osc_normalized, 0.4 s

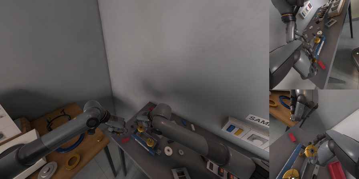R 497 35 107, 1 0 -100, 54 84 1, 23, tips 16 19 124, 26 73 125, 6 44 67, -13 41 59. L 419 156 122, 0 -1 -100, -33 95 -1, 4, tips 17 -31 107, 25 -58 109, 6 -44 66, -13 -41 58. Base. Camera 138 16 619, 83 15 -54, 18 -98 0

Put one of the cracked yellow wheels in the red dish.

[0.495, -0.202, 0.045, -0.001, 0.008, -0.232, 0.82, 0.000, 0.000, 0.000, 0.000, 0.000, 0.000, 0.000, 0.007, -0.009, 0.000, 0.000, 0.000, 0.000, 0.000, 0.000, 0.000, 0.000, 0.000, 1.00, 0.000, 0.000, 0.000, 0.000, 0.000, 0.000, 0.000, 0.000, 0.000, 0.000, 0.000, 0.000, 0.000, 0.000, 0.000]
